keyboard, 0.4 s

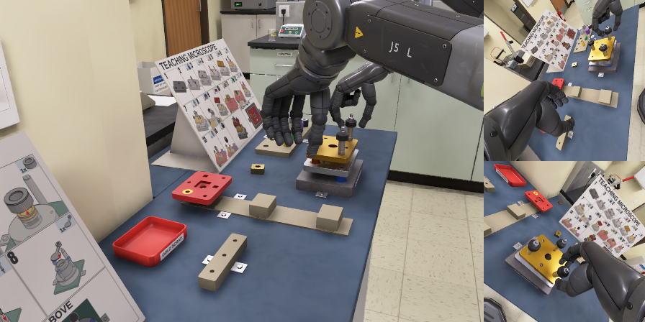R 243 307 927, 0 100 0, -97 0 24, 30, tips 15 24 124, 24 69 125, 6 70 125, -10 41 64, -21 40 57. L 89 237 620, 0 100 0, 38 0 -92, 36, tips 15 -21 124, 21 -72 125, 4 -72 125, -12 -73 122, -27 -75 109. Base. Camera 439, -1 40 92, 100 2 0

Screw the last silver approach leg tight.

R> d2 r1 q37 x1 ring 0 0 1 little 0 0 1 L> x1
